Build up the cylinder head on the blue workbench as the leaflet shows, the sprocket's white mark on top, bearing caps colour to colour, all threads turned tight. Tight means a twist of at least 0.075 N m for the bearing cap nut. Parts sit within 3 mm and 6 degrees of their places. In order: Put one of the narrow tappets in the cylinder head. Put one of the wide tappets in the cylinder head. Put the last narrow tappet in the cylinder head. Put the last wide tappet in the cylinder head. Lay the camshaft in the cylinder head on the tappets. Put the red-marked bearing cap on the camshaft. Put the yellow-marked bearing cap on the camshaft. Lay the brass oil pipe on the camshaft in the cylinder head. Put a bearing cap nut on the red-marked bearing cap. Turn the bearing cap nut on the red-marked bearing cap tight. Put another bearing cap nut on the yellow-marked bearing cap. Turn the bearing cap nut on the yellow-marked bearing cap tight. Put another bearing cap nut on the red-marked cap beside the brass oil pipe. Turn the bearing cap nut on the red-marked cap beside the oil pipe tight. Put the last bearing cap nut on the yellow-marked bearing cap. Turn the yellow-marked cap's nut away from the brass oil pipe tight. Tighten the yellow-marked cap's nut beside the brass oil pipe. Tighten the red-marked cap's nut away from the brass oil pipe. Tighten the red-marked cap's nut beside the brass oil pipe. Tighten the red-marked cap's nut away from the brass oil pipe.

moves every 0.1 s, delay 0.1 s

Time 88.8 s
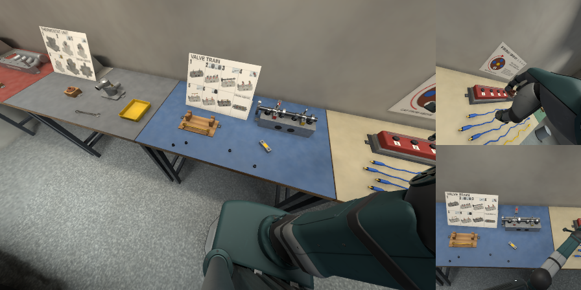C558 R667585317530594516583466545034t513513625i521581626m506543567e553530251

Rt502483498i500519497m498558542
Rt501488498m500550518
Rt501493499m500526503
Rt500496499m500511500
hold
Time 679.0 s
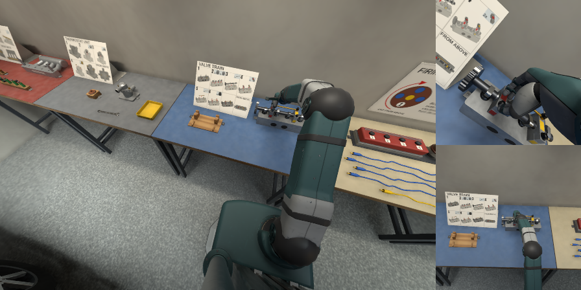C558 R585659421497600507528495596022t515528624i521565626m504566626e565563315

R499500501495489493500
R499500501495489493500
R498499501495488493500
R498500500494488493500
R499501500494489494500
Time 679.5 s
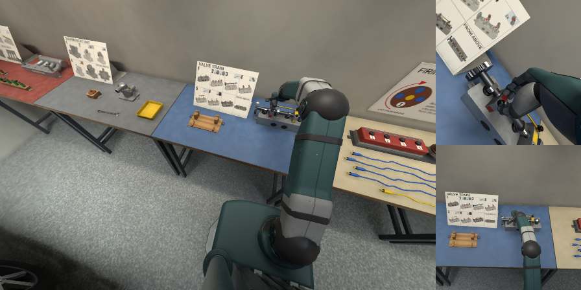C558 R585659421510599497508502600022t515528624i521565626m504566626e565565317

R499504500496492495500
R499507500498495497500
R499508500
R500507500
R500504500
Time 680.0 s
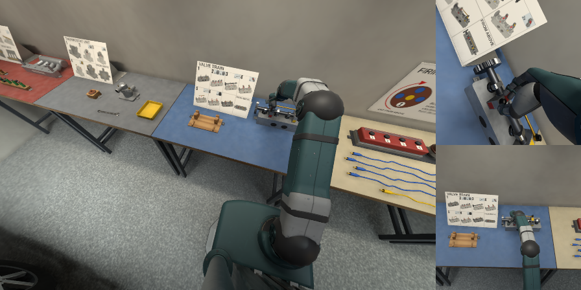C558 R585661421518598493495508600022t515528624i521565626m504566626e564567319

R500502500
R500501500
hold
hold
Rt502515499
Rm500489498
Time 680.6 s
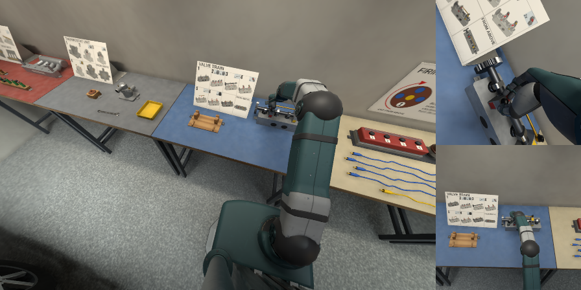C558 R585662421518598493495508600022t515528624i521565626m504566626e565568319

hold
Rt501512498m500491498
Rt501517495
Rt501522492
Rt500522492
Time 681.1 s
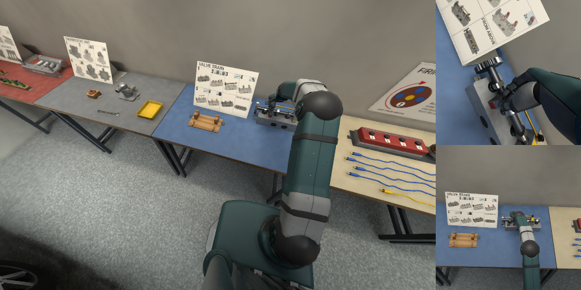C558 R585662421518598493495508600009t517538625i521565626m504559625e565568319

Rt497519492
Rt493509495
Rt493495500
Rt496486504i500499499
Rt497478507
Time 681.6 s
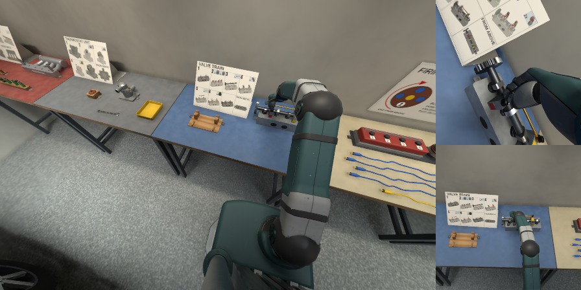C558 R585662421518598493495508600000t516557617i521566626m504558625e564568319

R501500498t497481507m500498499
R501497497t499496502i500500501m500501500
R501495497t500503499i500502501m500503501
R501494497t500501499i500504501m500505501
R501494499t499491501i500506499m500507500
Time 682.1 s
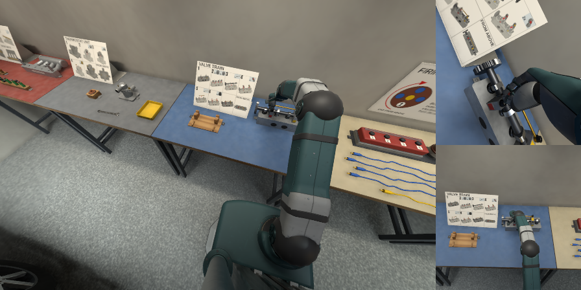C558 R585661421518598493495508600000t516552619i521566626m504557624e564567319

R500497500501500500500t499483504i500501499m500506500
Rt499481505i500497500
R500500500501500500500t500486504i500495500m500502501
R500500500501500500500t500491502
R500500500502500500500t500495501
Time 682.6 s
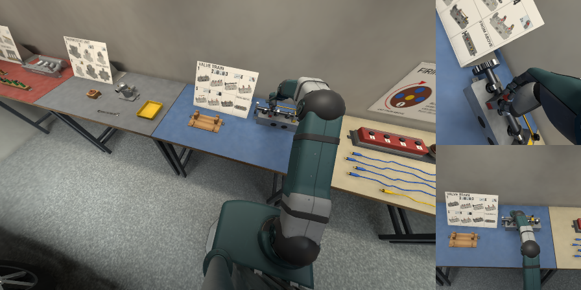C558 R585659421518598494495507600016t515534623i521567626m504565625e564566318

Rt500497501
R501499499502500499500
Rt500499500
R500500500501500500500
R500500500501500500500
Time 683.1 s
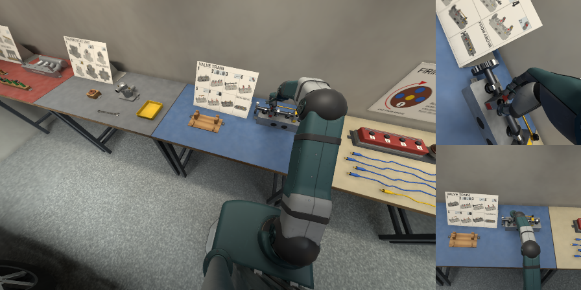C558 R585659421519598497495504600021t515529625i521565625m504565626e564565317

R500501500502500500500
hold
R500503499501500500500
R500507499
R500508500
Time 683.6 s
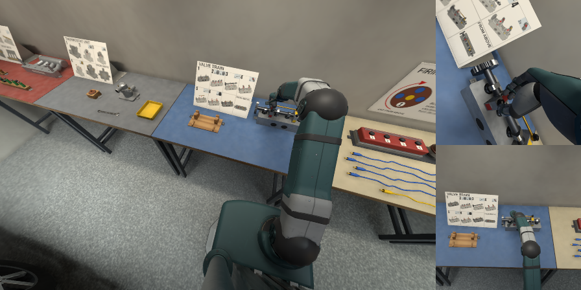C558 R585660421519598499496502600021t515529624i521565625m504565626e564565317

R500506500
R500504500
R500503500
hold
hold
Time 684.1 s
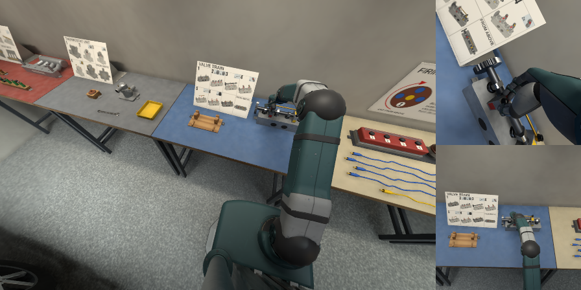C558 R585663421519598499496501600021t515529624i521565625m504565626e564566318

Rm500501500
hold
Rt501507500
Rt502514499m500491500
Rm500489498
Rt501511498
Rt501516496
Rt501521494
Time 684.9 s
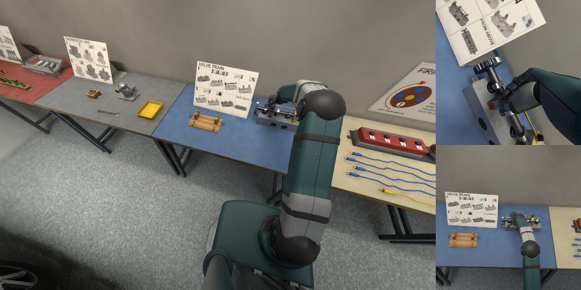C558 R585663421519598499495502600010t516537625i521565625m504559625e564566318

Rt501523492
Rt500525490
Rt499522491
Rt495517492
Rt493513493
Rt491510494
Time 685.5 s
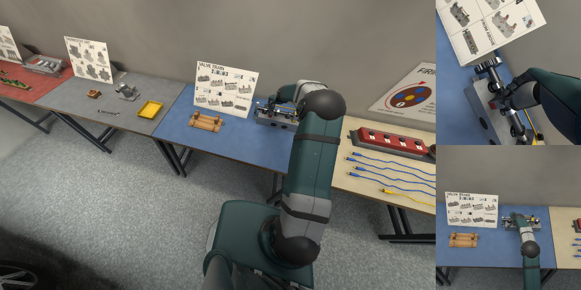C558 R585663421519598499495502600004t519544624i521565625m504561626e564566318

Rt491508495
Rt492508495
hold
Rt493510495
hold
hold
Rm501495500
Rm501485492
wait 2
Rm502487493
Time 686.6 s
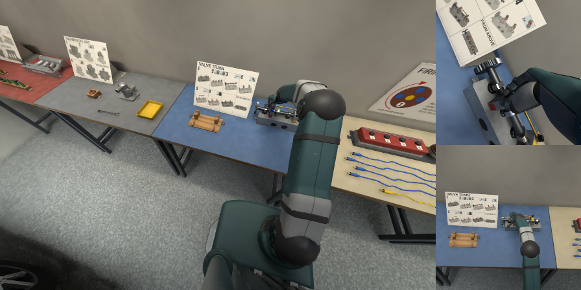C558 R585663421519598499495502600005t517541623i521565625m503558625e564566318

hold
hold
Rm500487493
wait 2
R504500500
R505500499
hold
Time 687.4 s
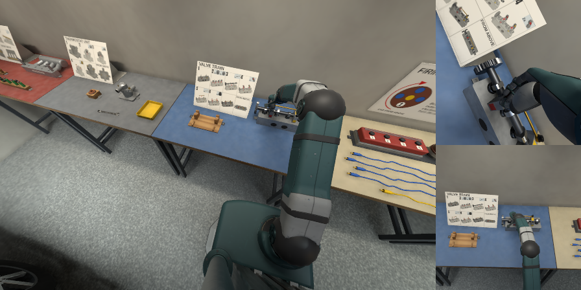C558 R585663421519598499495502600006t518541623i521565625m505558625e565566318

R506501499
hold
hold
R504501500500500500500
R502501500
R501500500
R501500500
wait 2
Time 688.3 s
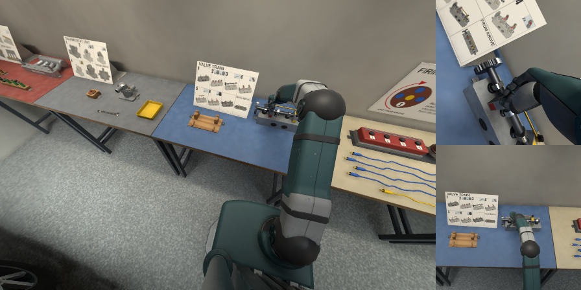C558 R585663421519598499495502600005t518541623i521565625m505559625e564566318

R502495500t496505498m500493497
R502490500t501500500m500499500
R502488499501501500500t500497500i500502500m500502500
R503490499501502501500t499495500i500505500m500505500
R503496500501505503500t499489501i500506500m500509500
R504499500501508505500t498489501i500502500m500507500
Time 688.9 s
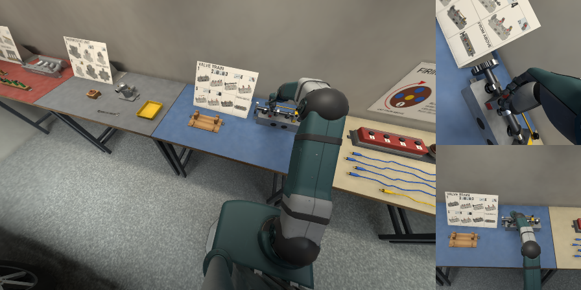C558 R585659421518598500496501600009t518539623i521567625m505560625e564564317

R505500498502510507500t498491501i500498500m499505500
R506499497502511507500t498494501
R506499498502512508500
R506501498502511507500
R504504498502508505500
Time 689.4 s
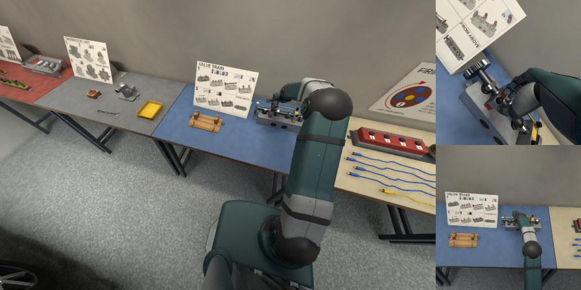C558 R587659420507600500515499599026t515527624i521568625m504568625e565563316

R502507499501505503500
R501507500
R501506500
R501504500
R500503499
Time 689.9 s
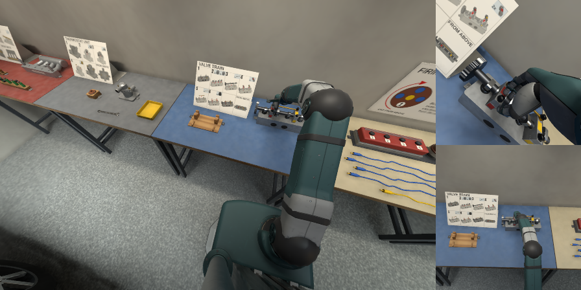C558 R588662420501600502523498597026t515526624i521568625m504568625e566564316

hold
hold
hold
R500500498
R500500496
R501500495
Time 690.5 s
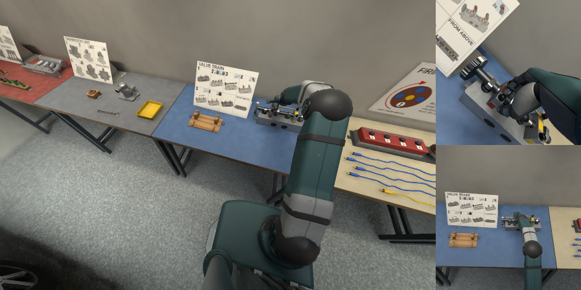C558 R588662419501600502523498597026t515526624i521568625m504568625e566564316

R501500495
R501500495
R500500495
R500500496i499495499
Ri499493499
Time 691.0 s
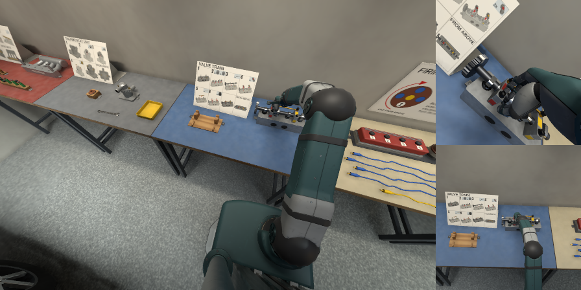C558 R588662417502600502523498597029t515526624i522572626m504568625e566563315

Ri499492499
Ri499491498
Ri499490498
R499500497i500489498
R497500496i500490498
R495500495i500490498
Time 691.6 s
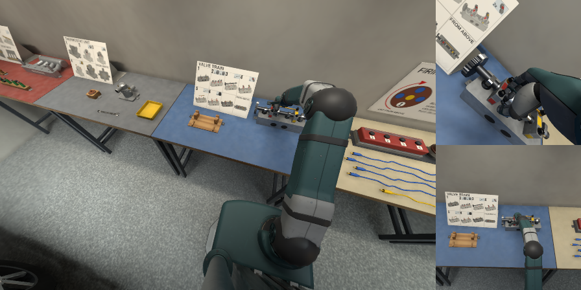C558 R588662417502600502523498597028t515526624i520571626m504568625e566562315

R494500494i500488498
R494500493i501487497
R494500491i501485497
R493500490i501483496
R492500489i501481496
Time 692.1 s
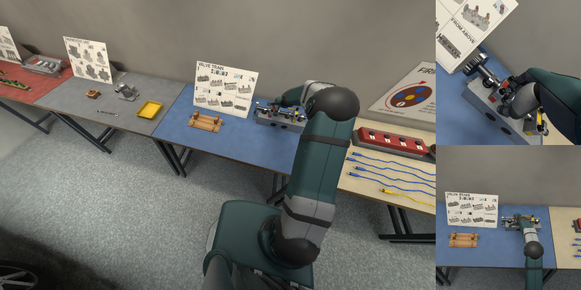C558 R588662415501600502523497597030t515526624i520575626m504568625e566561313

R491500488i501478495
R490499490i502477494
R495499496i501501500
Ri501511503
Ri500512504
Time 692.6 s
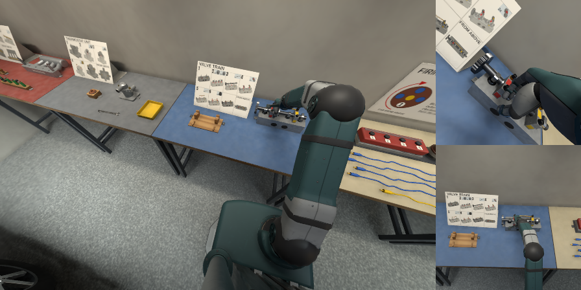C558 R586662411501600502523498597020t515526624i521555622m504568625e565558311

R500499500
Ri500503501
R500500500
R499498500t500495500i500505500m500505500
R499493500
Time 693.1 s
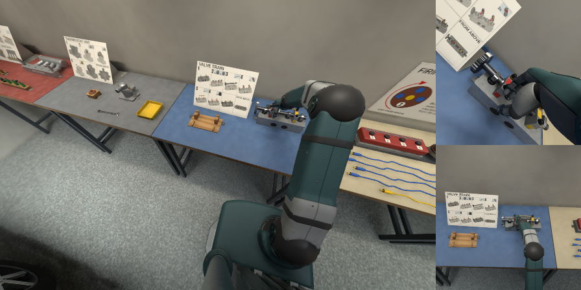C558 R586662411501600502523498597026t515526624i521567626m504568625e565558311

R500491500
R501493501
R501496503
R502498507
R502500510
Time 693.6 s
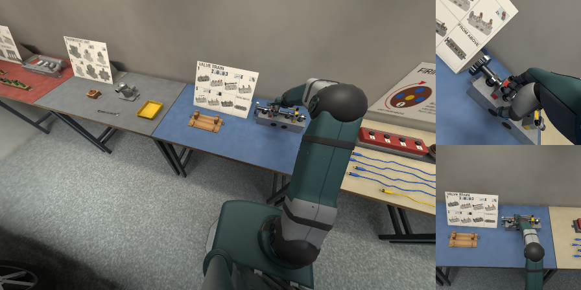C558 R586659411501600502523498597036t515522624i521572625m504573625e565557311

R503500511
R503500512
R503500512
R502502510
R501506506
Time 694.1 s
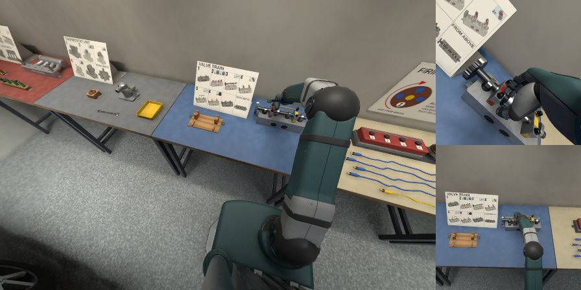C558 R587658417501600502523498597036t515522624i521572625m504573625e566561314

R501507503
R500507501
R500506500
R500504500
hold
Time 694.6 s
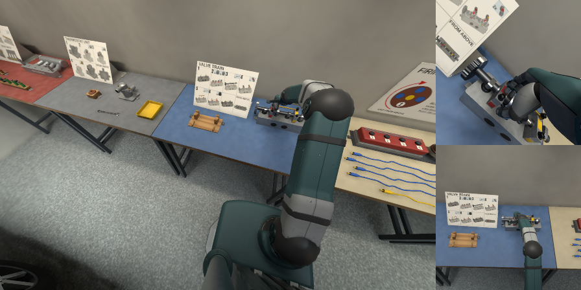C558 R588662419501600502523498597036t515522624i521572625m504573625e566564316

hold
R500500499
hold
R500500500
Ri501492501
hold
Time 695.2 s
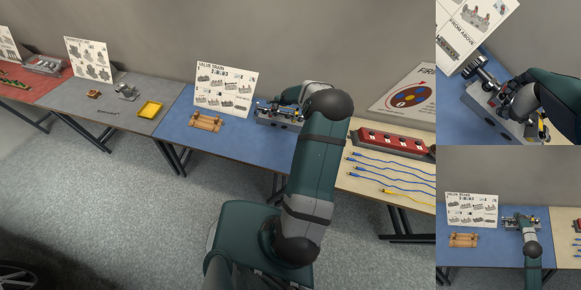C558 R588662419501600502523498597036t515522624i521572625m504573625e566564316

Ri501491500
Ri500488498
Ri499487497
hold
hold
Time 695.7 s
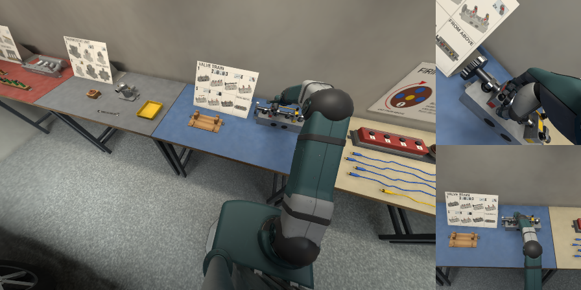C558 R588662419501600502523498597032t515521624i523564627m504573625e566564316

hold
hold
hold
Ri499486496
Ri498484495
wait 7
R500500495
R501500494
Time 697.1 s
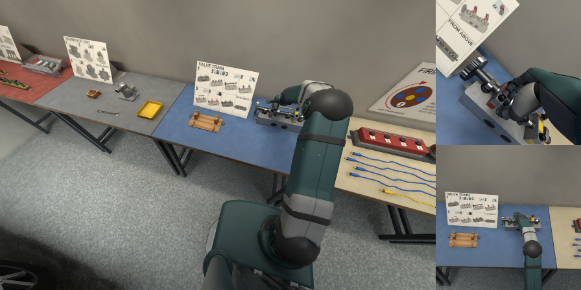C558 R588662419501600502523497597031t515521624i522563627m504573625e566564316

R501501493i499485495
R501501493
R502501493
R502501492
hold
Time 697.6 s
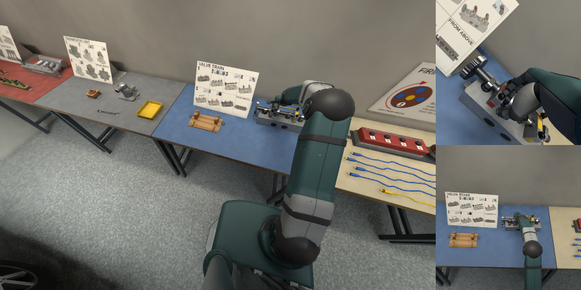C558 R588662418502600502523497597033t515521624i522566627m504573625e566563315

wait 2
R502501494
R503501493
R504501493499501500500
R504501493
R501501495499500500500
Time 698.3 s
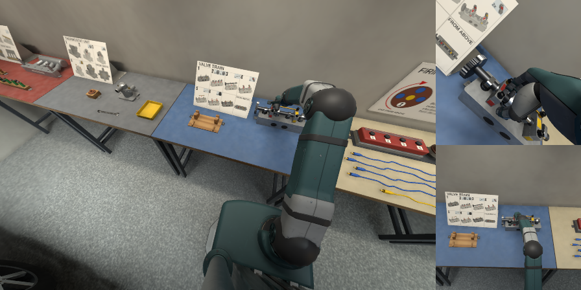C558 R589662417502600502523497597032t515521624i522564627m504573625e567563315

hold
Ri500498499
hold
hold
hold
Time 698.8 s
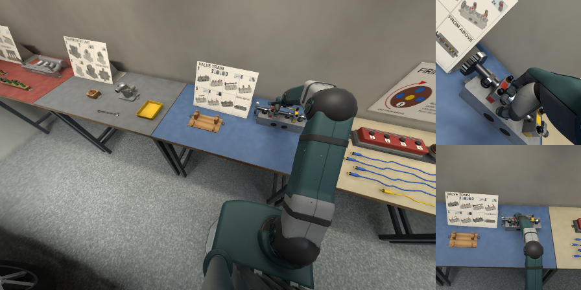C558 R589662417502600501523498597024t515521624i521548621m504573625e567563315

R500491500i500525504
R501483500
R501483501
R501489504
R502495514
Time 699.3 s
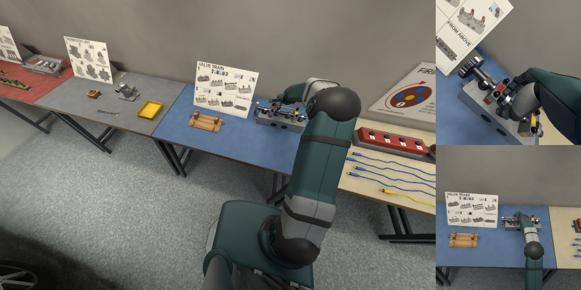C558 R590657417502600502523498597035t515521624i521571625m504573625e567561314

R503499523
R504500529500500501500
R504501530
R503505522
R502510512
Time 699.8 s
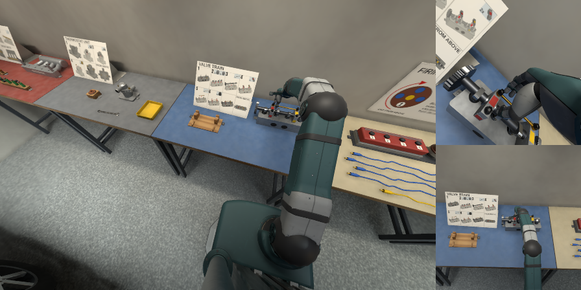C558 R591656428501600501524499597036t515521624i521573625m504573625e568570320

R501509505
R500506502
R500505500
hold
R500501499
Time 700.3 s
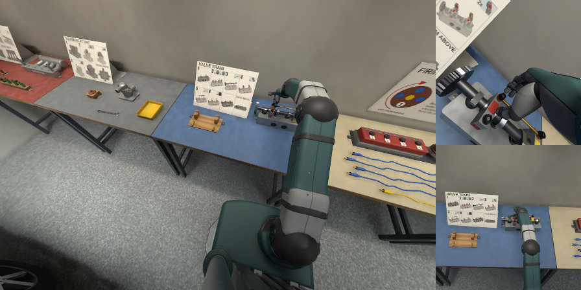C558 R592660432501600501524499597036t515521624i521573625m504573625e568575323

hold
R500500500
hold
Ri500493500
Ri501490500
Ri501484496
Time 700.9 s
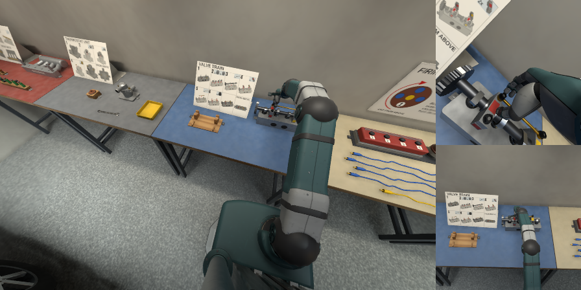C558 R592661432501600501524498597035t515521624i521569626m504573625e568575323

Ri501484495
Ri500484495
Ri499485494
Ri498485494
Ri498485494
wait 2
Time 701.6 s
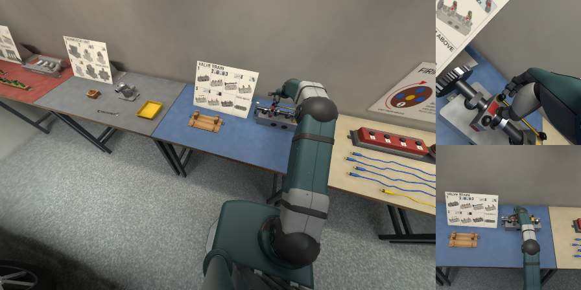C558 R592661432501600502524498597031t515521624i524563624m504573625e568575322

R499499496
R499499495
R500499494
R500500493499500500500
R500500493
R500500492
R501500492
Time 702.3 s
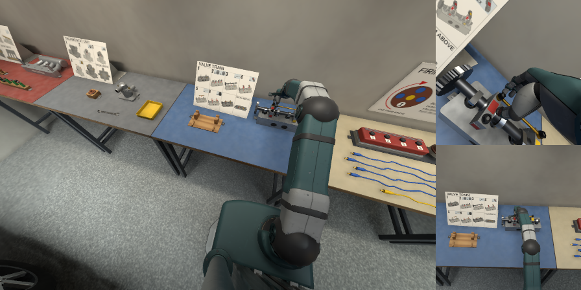C558 R592661431501600501524498597033t515521624i524565625m504573625e568574322

R501500492
hold
hold
hold
R501501493
R501501492
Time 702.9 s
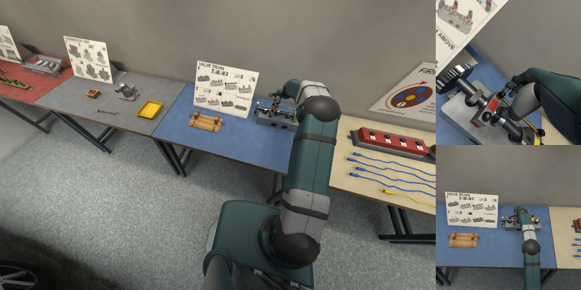C558 R593660430501600501524498597034t515521624i525568625m504573625e569574321

R501500491
R501500491
R502501492
hold
Ri496477493
hold
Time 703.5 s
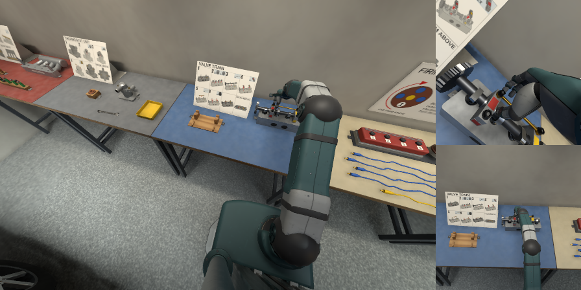C558 R593660429501600502524498597036t515521624i526571626m504573625e569573321

R501501494i495497499
R499501498i494501499
R499499503i494500499
R498493506500499500500i497500499
R499490504i499500500
R503489500i501500500
